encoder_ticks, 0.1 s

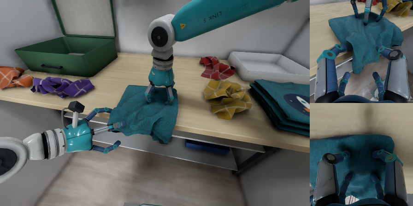R joints 83 8 -98 59 -91 60 28, 496 18 826, 10 4 -99, -76 -65 -10, 71, tips 0 -43 123, 42 0 123, 0 42 123, -42 0 123. L joints -19 18 -20 116 -139 35 -80, 358 160 798, 69 -55 -47, -18 -76 62, 90, tips 0 52 123, 51 0 123, 0 -51 123, -51 0 123. Torso joints 492. Base. Head 5 42. Camera 159 7 1092, 74 7 -67, 9 -100 0
2991,2145,937,2715,1011,2735,2366,71,0,-43,123,42,0,123,0,42,123,-42,0,123,1832,2258,1824,3369,465,2441,1142,90,0,52,123,51,0,123,0,-51,123,-51,0,123,492,0,0,2048,2106,2525

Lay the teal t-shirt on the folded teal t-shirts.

2991,2145,937,2714,1010,2734,2366,72,0,-43,123,42,0,123,0,43,123,-43,0,123,1853,2237,1823,3355,446,2454,1151,90,0,52,123,52,0,123,0,-52,123,-52,0,123,491,0,0,2048,2105,2524
